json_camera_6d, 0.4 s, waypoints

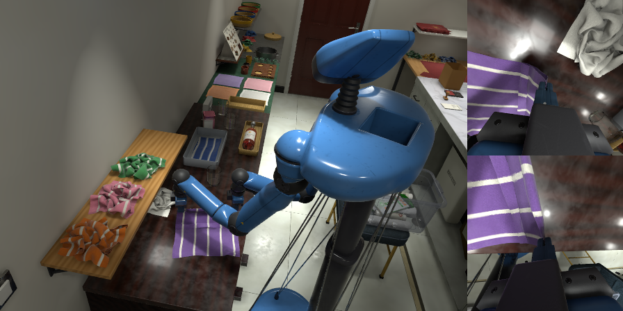R 6 248 1685, -10 70 71, -11 -72 69, 3. L -245 250 1646, -11 70 70, -11 -71 69, 3. Base. Camera 1247, 7 -82 -57
{"right": {"position": [0.006, 0.248, 1.685], "rotation": [-0.990, 0.011, -0.144, -0.108, -0.716, 0.689], "gripper": 0.003}, "left": {"position": [-0.245, 0.250, 1.646], "rotation": [-0.988, 0.001, -0.152, -0.107, -0.713, 0.693], "gripper": 0.003}, "base": [0.000, 0.000, 0.000]}

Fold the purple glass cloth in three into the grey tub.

{"right": {"position": [-0.008, 0.214, 1.686], "rotation": [-0.959, 0.087, -0.270, -0.235, -0.775, 0.586], "gripper": 0.006}, "left": {"position": [-0.248, 0.238, 1.619], "rotation": [-0.957, 0.081, -0.280, -0.238, -0.772, 0.590], "gripper": 0.000}, "base": [0.000, 0.000, 0.000]}
